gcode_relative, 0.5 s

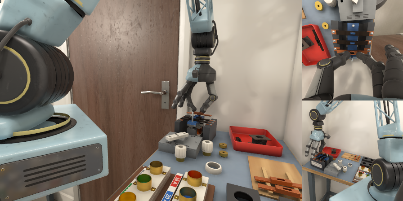R 624 72 122, -2 0 -100, -41 91 1, 16, tips 0 -19 176, 30 100 174, 0 20 179, -30 94 176. Camera 88 -397 264, 53 83 -17, 84 -54 0

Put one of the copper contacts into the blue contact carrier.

G91 G1 X0.1 Y0.0 Z-9.5 A0.0 B0.0 C0.0 S0.9
